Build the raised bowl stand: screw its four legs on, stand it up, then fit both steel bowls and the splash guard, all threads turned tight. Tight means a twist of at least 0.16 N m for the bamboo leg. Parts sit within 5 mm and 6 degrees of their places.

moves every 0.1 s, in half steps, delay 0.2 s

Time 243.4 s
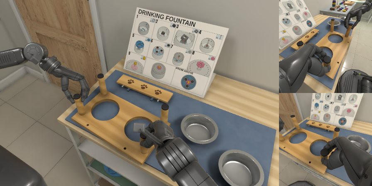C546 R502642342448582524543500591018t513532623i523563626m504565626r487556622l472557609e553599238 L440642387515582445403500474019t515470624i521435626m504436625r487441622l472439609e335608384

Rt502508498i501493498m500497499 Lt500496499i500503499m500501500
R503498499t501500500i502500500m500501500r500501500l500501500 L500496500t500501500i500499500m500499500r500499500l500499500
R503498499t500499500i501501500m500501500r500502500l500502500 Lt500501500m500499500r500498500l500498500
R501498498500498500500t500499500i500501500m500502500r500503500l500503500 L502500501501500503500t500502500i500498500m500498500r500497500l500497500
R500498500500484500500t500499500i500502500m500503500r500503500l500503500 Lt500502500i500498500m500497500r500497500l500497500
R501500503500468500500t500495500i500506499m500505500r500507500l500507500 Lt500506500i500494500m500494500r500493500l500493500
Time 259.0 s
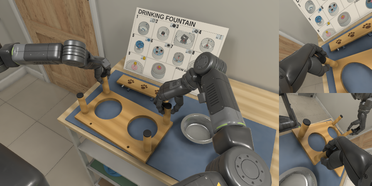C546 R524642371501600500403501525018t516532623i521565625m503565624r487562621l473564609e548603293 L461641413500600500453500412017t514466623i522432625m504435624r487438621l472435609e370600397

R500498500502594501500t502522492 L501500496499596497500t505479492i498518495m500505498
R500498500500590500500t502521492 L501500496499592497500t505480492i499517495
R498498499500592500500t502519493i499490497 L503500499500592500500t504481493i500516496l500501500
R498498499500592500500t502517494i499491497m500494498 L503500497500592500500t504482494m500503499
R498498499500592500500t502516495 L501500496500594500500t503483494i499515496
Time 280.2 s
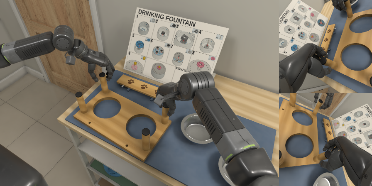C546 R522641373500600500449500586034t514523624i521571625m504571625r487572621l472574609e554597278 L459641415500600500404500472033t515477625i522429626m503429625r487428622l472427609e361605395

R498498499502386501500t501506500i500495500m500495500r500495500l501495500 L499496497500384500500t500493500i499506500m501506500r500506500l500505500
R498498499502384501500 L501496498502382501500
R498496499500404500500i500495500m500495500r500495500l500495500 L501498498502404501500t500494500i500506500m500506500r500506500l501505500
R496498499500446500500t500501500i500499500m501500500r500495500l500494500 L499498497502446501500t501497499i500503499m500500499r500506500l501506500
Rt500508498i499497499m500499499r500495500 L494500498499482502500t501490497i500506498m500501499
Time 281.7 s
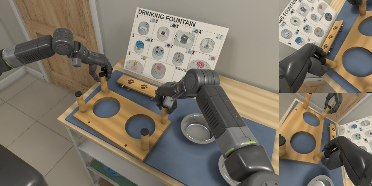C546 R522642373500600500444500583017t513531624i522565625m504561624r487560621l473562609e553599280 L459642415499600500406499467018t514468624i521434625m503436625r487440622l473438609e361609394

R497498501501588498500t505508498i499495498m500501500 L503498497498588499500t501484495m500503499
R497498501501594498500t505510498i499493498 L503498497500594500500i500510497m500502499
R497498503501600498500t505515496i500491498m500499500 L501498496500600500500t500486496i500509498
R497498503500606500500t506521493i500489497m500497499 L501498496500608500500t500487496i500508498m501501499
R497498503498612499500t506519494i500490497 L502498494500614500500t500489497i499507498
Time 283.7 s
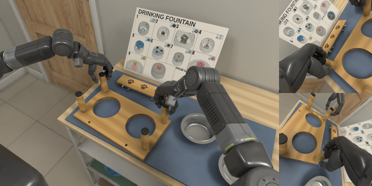C546 R522641374501600500427501568034t514522624i521571625m504571625r487572621l472574609e553598282 L459641416500600500416500446034t515478624i521429626m504429625r487428622l473426609e362611394

R498498499500392500500t500503501i500496500m500495500l500495500 L499498497502392501500t500496500m500506500r500506500l500504500
R498498499500432500500t500503501i500496500m500495500r500495500l500495500 L499498497501432503500t500496501i500501500m500505500r500505500l500505500
Rt500503500i500496500m500496500r500496500l500496500 Ll500505500
Ri500499500m500499500 L497498495499496502500t500496500
R499498496499510497500t501511497i500496499m500498499r500496500l500496500 L497500495499510502500t500494498i499506499m500502499r500505500l500506500
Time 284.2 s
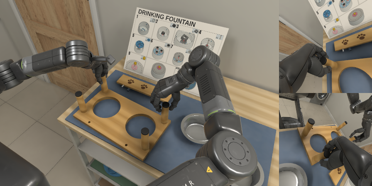C546 R522641374499600500400499494024t515526625i521566625m504565625r487566621l472567609e543600303 L459641416501600501481501402024t515473625i521433626m504436626r487435622l473432610e378617394

R499500497499550497500t502523493i500490497m500495498e525500456 L499500497499552502500t501487495i499511497m501504498
R498500499501592498500t504531488i499484495m501492497r500497500 L498500499498592499500t501489496
R497498497500612500500 L498498499498610499500t501487496i500510497m501504498
R494496498502610501500t505526490i499484495r500498500l500498500e535494413 L498498499501612498500t502481493i500513496m500506498e437478498
R496498501502602501500t505523492i499485495m500495498 L500498500501604498500t502479493i500514496e454458504
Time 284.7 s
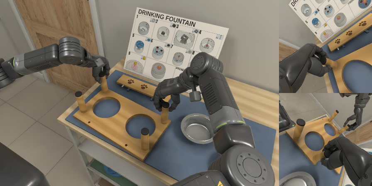C546 R522642374501600500407501537017t514531623i521565625m504561624r487561621l472563609e548600295 L459642416500600500442500418019t516469623i521434625m504437625r487440622l472439610e371616394

R496498501502596501500t504520494i499488497m500496499 L500496500499594497500i499514496m500507498r500501500l500501500e476452509
R496498501500592500500t504515496i499491498m500498500 L500496500499590497500t502480493
R496498501500588500500t504512497i500493498m500499500e505494485 L500496500499590497500t502482494i499512497m501505498
R495498503501586498500t504508498i500495499m500500499 L501496498500588500500t502485495i500510497m501504498
R495498503501590498500t505506499i500497499m500501500 L503498499500592500500t501487496i500509498m500503499
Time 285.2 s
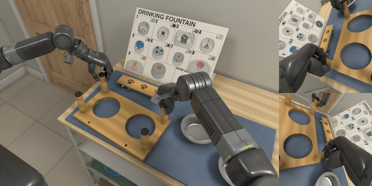C546 R522641373500600499469501595018t513530624i521564625m504561625r487559621l472561609e554597278 L459642416500600500400500493018t515469624i521435625m504438625r487441622l472440609e361608395

R495498503501598498500t505506499 L501498498500598500500t501489497i500508498m500503499
R497498501501604498500t505508498i500496499m500499500 L501496498501604498500t500489497m500502499
R497498501501610498500t503510497 L501498496500610500500t500490497i499507498e611470501
R499496502501596498500t502512497i499496499m500497499 L501496496500594500500t500491497
R500496500501554498500t501513497i499495499m500496499 L499496496500552500500
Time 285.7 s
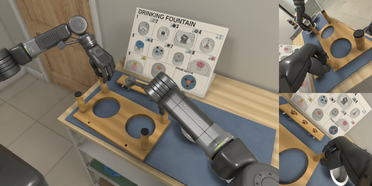C546 R521642374499600500551501586020t516529624i521564625m504563625r487559621l472561609e552598284 L459642416501600500430501571019t516470624i522435626m504438625r487441622l472440609e378607396

Ri499495498m501495498 L497496495499518502500t500489497m500502500
Rm501494498r500499500l500499500 Lt500486496i500508498
Rt500507498i500497499 Lt500489498i500507499
Rm500495498 Lt500490497
Lt500492498i500506498m501501499
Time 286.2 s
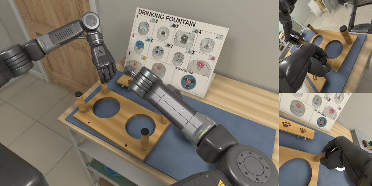C546 R521641374500600500577500564019t516530624i521563625m504564625r487558621l472560609e548599293 L460642416500600499457501590019t516470624i521435626m504438625r487441622l472440609e391603396

Rt499508498 Lt500494498i500505498
Lt500496499i500504499
Lt500494499m500501500
Lt500492498i499505499
hold
Lt500491498i499506498m500503499r500502500l500501500
Rt499507498 Lt500494499i500505499m500502500
R501496498t500503500i500499500m500498500 L499496497t500498500i500502500m500501500r501500500
R501496498500496500500t500499500i500501500m500501500 L499496497502494501500t500501500i500499500m500499500r500498500l500499500
R501496498500458500500t500499500r500502500l500502500 L499496497502458501500t500501500i500499500m500498500r500497500l500498500
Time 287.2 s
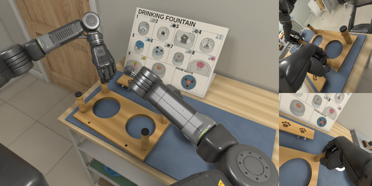C546 R521641374500600500577500564019t516529624i521563625m504564625r487558621l472560609e548598293 L460641416500600499457501590019t515471624i521435626m504438625r487443622l472441609e391603396

R501496498500414500500t500499500i500502500m500502500r500503500l500503500 L498498499500416500500t500502500i500498500m500497500r499497500l500497500
R499496496500394500500t500498500i500503500m500503500r500503500l500503500 L496496499501394498500t500502500i500497500m500497500r500497500l500496500e390520501
R499496496502394501500t499496499i500506500m500506500r500506500l500506500e521484437 L496496499501394498500t500505500i500495500m500494500r500494500l500493500
R501498498502400501500t498495499r500510500l500509500 L496498499501400498500m500494500r500489500l500488500
R502496501502406501500t498497500i500504500r500510500l500510500 L499500497501408498500l500491500
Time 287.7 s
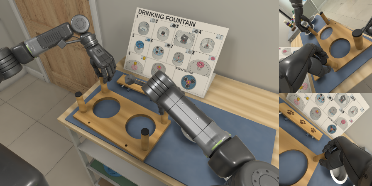C546 R521641374500600499539501592025t517526625i521565625m504566625r487561621l472563609e552598283 L460641416500600500420500560025t515473624i521432626m504435626r487439622l472438609e377607396

R500498500501412503500r500506500 L499498497500412500500
R500498500501412503500 L499498497498412499500e473506493
R498498499502410501500 L499496497499410497500e495534490
R498496499502406501500 L499498497500408500500i500501500e521558488
R499496497502396501500 L499498497500396500500
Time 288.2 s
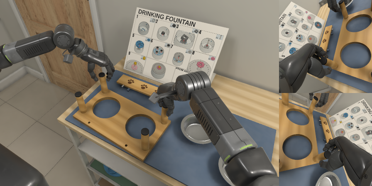C546 R522641374500600499457501590034t515522624i521571625m504571625r487572621l472574609e554597278 L459641416500600500402500480034t515477624i521428626m504429626r487428622l472427610e361607395

R499498497500386500500t500506500i500497500m500495500r500496500l501495500 L499498497500386500500t500495500i500507499m500505500r501505500l500504500
R498498499500382500500r500495500 L499498497502382501500i500508500m500506500r501506500
R498498499502398501500t500506500i500496501m500495500r500495500l500495500 L499498497502398501500t500495500i500507500m500506500r500506500l500505500
R499498497500442500500t500505500i500496501m500496500r500495500l500495500 L499498497501442503500t500495500i500501500m500504500r500504500l500505500
R497498497t500500499i500495500 L499500497499480502500t500495498i499504498m500501499r500506500l500508500
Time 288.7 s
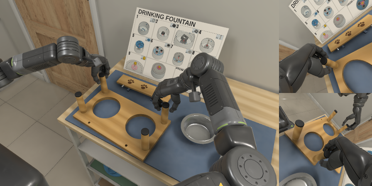C546 R522641374500600500402500519027t515526625i521569625m504567625r487568621l473570609e547600297 L459641416501600500457501410026t515474624i521433626m504433626r488432622l472430610e372616394

R497498497501498498500t500505499i500497499r500495500l500495500 Lt501485495i499509497m500503498
R497498497501518498500t501514496i500494498m501498499 L499498497499518502500t502479493i499513496m500504498
R501498498501560498500t502523493i499491497m501496498 L498498499499562502500t503478492i499515495m500505498
R498498499500598500500t503521493e543504415 L497498501500598500500t503477491i499517494
R496498499500612500500t503518495i499490497m500496499r500498500l500498500 L496498501500612500500t503477492m501505499r500501500
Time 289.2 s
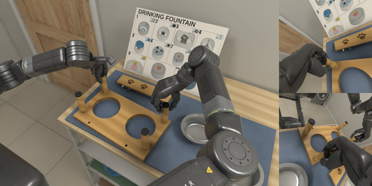C546 R522641374500600500400500498020t515529624i521565625m504563625r487561622l472563609e544600302 L459641415500600501478501402019t515470623i521435626m504437624r488440622l472438610e378617394

R496496499500610500500t503512497i500492498m500498500 L497498501499612497500t502479493i500517495r500502500l500501500
R496498501500600500500t504513496m500497499 L500498500499602497500t502481494i500515496e463470503
R496498501502594501500t504513496m500498499 L500498500499594497500t502483495i500513497m500504499e480452510
R496498501502590501500t504511497i499494498 L500498500500590500500t502487496i500511497m500502499
R496498501500588500500t504511498i499495499m500499500 L500498500500588500500t502489497i500509497
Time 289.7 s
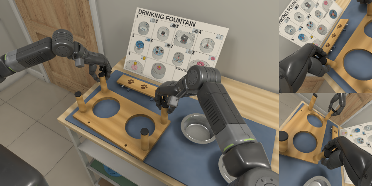C546 R522641373501600499436501577018t513530624i522565625m504562625r487559621l472561609e553599281 L459641416500600500409500458018t515469624i521435626m504438625r488441622l472439610e362613393

R497498501500588500500t505510498 L501498498499588497500t501494498i499506498m500500499
R497498501501594498500i499495499m500499500 L501498498499592497500t501494499
R496498501501598498500t505508498i500496499m500500499 L501498498500598500500t501491498i499507498
R497498503501606498500t504506499i500497499m500501500 L501498498500606500500t501487497i500510498m500501500
R497498503498612499500t504504499i500498499 L501498498500612500500t501485496m500502500e615466503
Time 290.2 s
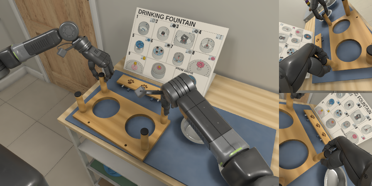C546 R522641373500600499511501599019t514530624i521565626m504561625r487559621l472561609e554597278 L459641416500600499406501535020t515471624i521435626m504438624r488442622l472440610e370609396

R497496503499588497500t502502500i500499500 L501496498500588500500t500493498i500505499m500501500
R498496499499544497500t499500500i499500500m500499500 L499496497502544501500t500501500i499499500m500499500
R501496498499484497500t498500500i500502501m500499500r500501500l500501500 L497496497502484501500i499499499m500498500r500499500l500499500
R501496496499428497500t498499499i500503500m500500499r500502500l500502500 L496496499502428501500t500502500i500498499m500497500r500498500l500498500
R501496496500398500500t499498499i500503500m500501499r500503500l500503500 L494498498502398501500t500502500i500498500m500497500r500497500l500497500
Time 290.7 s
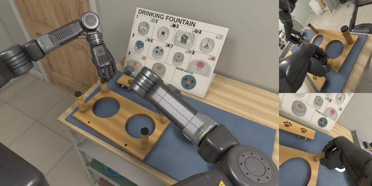C546 R521641374499600500576501565021t515528625i521565625m504564625r487559621l472561609e549598293 L460641416500600499456501590020t516472624i521435626m504438624r488442622l472440610e391604396

R501498498500394500500t499497500i500504500m500503500r500504500l500504500e523486432 L496498499500394500500t500503500i500497500m500496500r500496500l500496500e396516495
R500498500502398501500t500494500i500505500m500508500r500510500l500509500 L498498499500398500500t500504500i500496500m500495500r500491500l501492500
R502496501502406501500t501496500i500503500r500510500l500509500 L498498499500404500500m500495501r500491500l501491500
R503498499502410501500m500504500l500507500e503496491 L499500497501410498500t499502500r500492500l500492500
R503498499500412500500 L499498497501412498500m500498501e465510491
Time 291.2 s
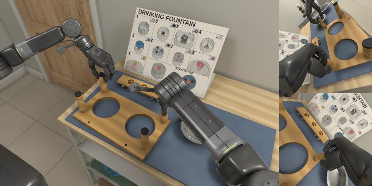C546 R521641374500600499508501600030t514524624i521570626m504567625r487565621l472567609e554596279 L459641416500600500405500533029t516476624i521431625m504433624r488436622l472434610e369608396

R500498500502412501500 L497498497500412500500e489536488
R497496501502408501500e485526544 L499496497500408500500e515554486
R500500500500398500500 L499500497500398500500
R500498500500388500500t500503500i500496500m500498500r500497500l500497500 L499498497500390500500t500497500i500503500m500503500r500504500l500502500
R498498499500382500500t500505500i500494500m500496500r500495500l500495500 L499498497500384500500t500495500i500505500m500505500r500506500l500504500
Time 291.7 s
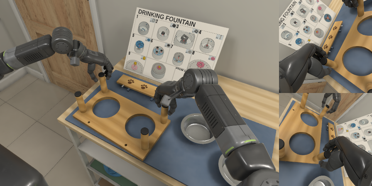C546 R521641374501600500435500576035t515522624i521572626m504571625r487572621l472573609e553598282 L459641416500600500411500455034t515478624i521429625m504429625r488428622l472426610e362614393

R496498499502390501500i500494499m500496500r500495500 L499498497500388500500t500495500i500505500m500505500r500506500l500505500
R496496499500428500500t500504500i500495499m500496500r500495500l500495500 L499498497502428501500t500496500i500505500m500505500r500505500l500505500
R499498497t500504500i500497500m500496500r500496500 L499500497501472503500t500496500i500504500l500505500
Rt500504499m500499500r500496500l500496500 Lt501493498i500504499m500502499r500504500l500506500
R499498496501508498500t502516495i500492498m500498499r500497500 L497498497499506502500t502482494i500509497m500503498
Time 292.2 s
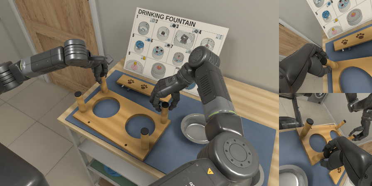C546 R521641374499600500400499496025t515527624i521565625m504567625r487566621l472568609e543600303 L459641416501600501479501402023t515473624i521434626m504435625r488435622l472431610e378618393

R501498498501546498500t504527490i499486495m500495498e524502460 L498500499499546502500t502477492i499513496m500505498
R501498498500588500500t504529489i499484494m500494498 L497498501499590502500t502480493i499513496
R499498497500612500500i499481493m500494498r500499500l501498500e545502403 L497498501498614499500t502479493i499515495m501506498r500502500l501502500
R496498499500614500500r500497500l501497500 L498498499499616497500
R496498501500606500500t505523492i499481494 L500498500499608497500t501481493e457474503
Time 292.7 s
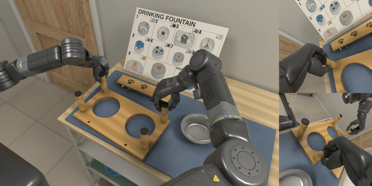C546 R522642374501600500403501525018t514532623i521566625m504562624r487562621l472564609e547601295 L459641416499600500452500412018t516469623i521435626m504437625r488439622l472437610e371617393

R496498501502598501500t505521493i499485496m501497500 L500498500501598498500t501483494i499513496m500505498e475456511
R496498501502592501500t505517495i499488497m501499500 L500498500501590498500t501485496i499512497m500504499
R496498501500588500500t505514496i499490497 L500498500499588497500t501486496i500511497
R497498501500588500500t505509498i499492498m500501500 L500498500498588499500t500487496m501503499
R497498501500592500500t505506498i499494498 L500498500500590500500t500488496i500508497e560490509
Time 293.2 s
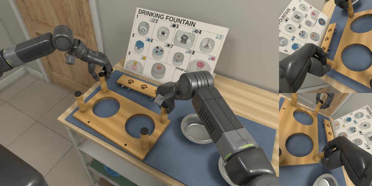C546 R522641374500600500461500592018t513531624i521565626m504562624r487559621l473561609e554598278 L459641416500600501401500485018t516469624i521435625m504438625r488441622l473439610e362610394

R497498501500598500500m500501500 L501498498500598500500t500490497i499507498m500502499
R497498501499604497500t505508498i500493498 L501498498501604498500i499508498
R497498501499612497500t504512498i500492498m500499500 L501498498501612498500t500488496i499509497
R497498501499596497500t504519495i499489497m500497499 L501496498500594500500t500487496
R499498502501554498500t504520494i499488496m500496499 L501496498500554500500
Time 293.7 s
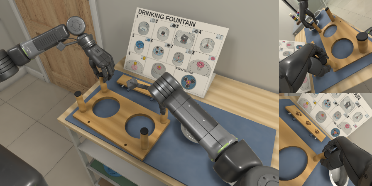C546 R521641374499600500543501590020t515529624i521564625m504563624r487559621l473561609e552597284 L459641417500600499423501564019t516470624i521435625m504438625r488441622l473439610e379608396

R500496500t504518494m500495498r500499500l500499500 Lt500484495i499510497m501503499
Rt504515496i500489497m500496499 Lt500482495i499511497
R499498497498502499500t504514496i500490497 Li499512497m500504499r500501500
Rt503512497
Rt503511497i499491498 Lt500483495
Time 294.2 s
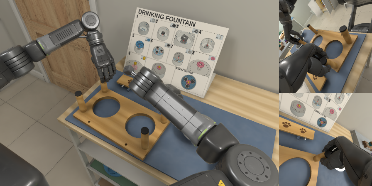C546 R521641374500600500577500564019t515530624i521564626m504563625r487558621l473560609e548598293 L459641417501600499457501590018t516470624i521435625m504438625r488441622l473439610e392604396

R498496499t502506499i499495499m500498500 Lt500491497i500506498m500502499
Rt500501500i500499500m500499500 Lt500499500i500501500m501500500r500499500
Rt500499500i500501500m500501500r500501500l500501500 Lt500501500i500499500m501499500r500498500l500499500
R499498497t500499500i500502500m500502500r500502500l500502500 L501498496501500503500t500501500i500498500m500498500r500497500l500498500
R501500498500478500500t500498500i500502500m500503500r500503500l500503500 L501500498503480503500t500501500i500498500m500497500r500497500l500497500
R501500498500434500500t500498500i500502500m500503500r500504500l500504500 L500500500501436503500t500501500i500497500m500497500r500497500l500497500e433518505
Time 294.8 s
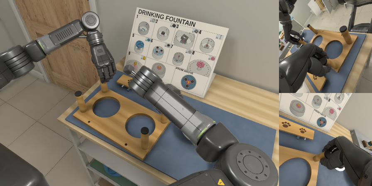C546 R521641374500600500577500564021t515529625i521566626m503564625r487558621l473560609e548598294 L459641417501600499457501590021t516472624i521435626m504437625r488441622l473439610e392604396

R501498498500402500500t500493500i500507500m500508500r500512500l500511500 L496500499502402501500t500507500i500493500m500491500r500491500l500489500
R501496498500394500500t500493500r500513500l500513500e522490434 L495496496501392498500t500508500r500488500l500488500
R503496499501404503500i500504499e515482448 L496496499501394498500t500505500
R504496499501434511500 L498496499501398498500
R504500501497462520500l500501500 L498500499500400500500
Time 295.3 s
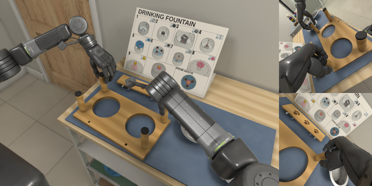C546 R521642374500600499529501596035t515522625i521572626m503572625r487570622l473572610e553598282 L459642417499600501414498552035t516478624i521428626m504429625r488431622l473428610e375608396

R506500502496476526500 L499498497499398497500e463520490
R506500500496480526500 L499498497501396498500e497552484
R504498499496480526500 L497498497500390500500e524560485
R504496501495478528500m501500500 L499496497500384500500
R504500501493478527500 L498496499496406492500
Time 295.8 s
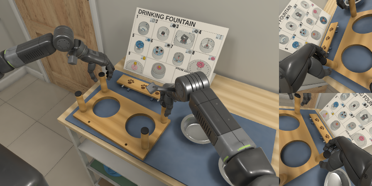C546 R522642374485599495490504599038t515520624i521573625m503574625r487574621l473576609e554598278 L459642417499600500407499464038t515480624i521427626m504427625r488426622l473424610e363613393

R504500501493476527500 L496498499492444485500
R501500503495476528500 L492500499491470478500
R499500502495476528500 L491500501489480475500
R499500502493478527500 L494498500488480473500
R501500503493478527500 L494500500488480473500
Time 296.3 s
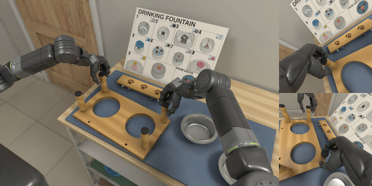C546 R522642375463592484469504595039t515520624i521573625m504574625r487574621l473576609e552602283 L459642416510599496450502414038t515480624i521426626m504427625r488426622l473424610e367621391

R502500501495482522500 L494502500489480475500
L494500500489482475500
L494498498490482473500
L492500497490480473500
L492502497490480473500
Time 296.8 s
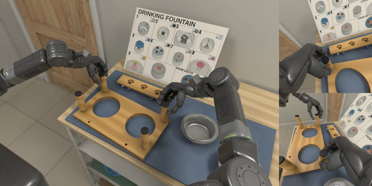C546 R522642375449582473453500589039t515520624i521573625m504574625r487574621l473576609e548606291 L459642417534593490466502406038t515480624i521426626m504427625r488426622l473424610e360626387

L494502498490480473500
L496500499492486480500
hold
hold
Rt500501500m500499500l500501500 Lt500499500i500502500r500501500l500499500
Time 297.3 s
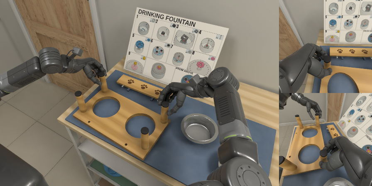C546 R522642375450582473454501589039t515520625i521573625m504574625r487574621l473576609e548606291 L458642416556582490483500402038t515480624i521426626m504427625r488426622l473424610e354632382

R499496497502500501500t500507500i500495500m500494500r500494500l500495500 L501496498502498501500t500493500i500507500m500506500r500507500l500504500
R499496496t500512500i500489500m500488500r500488500l500489500 L502494501t500487500i500512500m500511500r500512500l500510500
Rt500512500i500489500m500488500r500488500 Lt499488500i500513500m500512500r500513500
Rt500505500i500494501m500499500r500494500l500493500 L500500500t500494500i500507500m500505500r500506499l500510499
R499500497t501508497i499499499m500500498 Lt500498499i500504499m500500499r500506499
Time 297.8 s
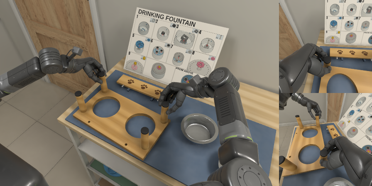C546 R522642375450582474454500589023t515528625i521566625m504565626r487566622l473569610e548606291 L458641417557582491484500401022t515472625i521435626m504435625r488435622l473431610e355632382

Rt502521492i499493496m500496497 Lt501485495i500509496m500502498l500506500
Rt504531486i499486494m500492497 Lt503473489i499515494m500506497
Ri499485494m500492497 Lt504466485i499520492m500509497
Rt503529488i499482494m500490497r500498500l500498500
R497498501499502502500 L498498499501502498500
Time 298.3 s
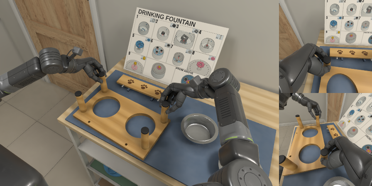C546 R522642374449582474454500589019t515532623i521566625m504565625r487562622l473564610e548607291 L459641417556582491484500401018t515470624i521436626m504436624r488443621l472441609e355633382

R500498500499516502500e511494478 L499498502501516498500t504469487m501509497e485486506
R501498496500532500500 L499498504500532500500
R500498494500540500500 L501498504500540500500
R500498494500542500500 L501498503500540500500
R500498494500540500500 L501498503500540500500
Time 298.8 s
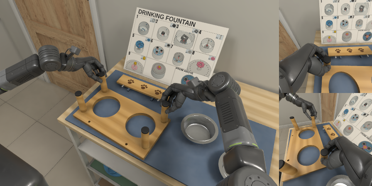C546 R522642374446582482467499594018t514532624i520565625m504565625r487560622l472562610e550606286 L458642417554582483469500405018t516469624i522436626m504436625r488443621l473441609e352630383

R500498494500540500500 L501498503500542500500
R500498494500540500500 L501498503501542498500
R498498493500538500500 L502498501501538498500
R500498494500524500500 L503496499500524500500t500468486i498521492m501508497
R499498496 L501496498
